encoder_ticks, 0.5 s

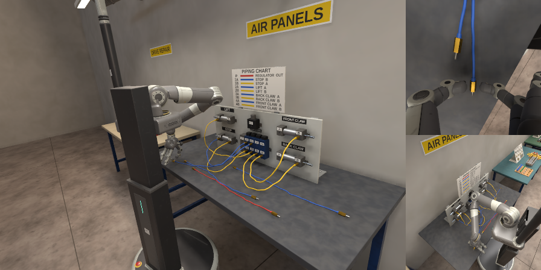R joints 24 95 50 132 -145 77 -86, 293 197 27, 0 0 -100, -100 -3 0, 24, tips 0 -25 158, 30 124 157, 0 23 160, -30 125 157. Torso joints 984. Base. Camera -700 -995 701, 71 63 -31, 64 -77 -10
2316,3128,2612,3546,403,2919,1073,24,0,-25,158,30,124,157,0,23,160,-30,125,157,984,0,0,2048

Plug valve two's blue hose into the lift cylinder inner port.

2312,3149,2592,3524,382,2907,1076,24,0,-26,158,30,125,157,0,22,160,-30,125,157,985,0,0,2048
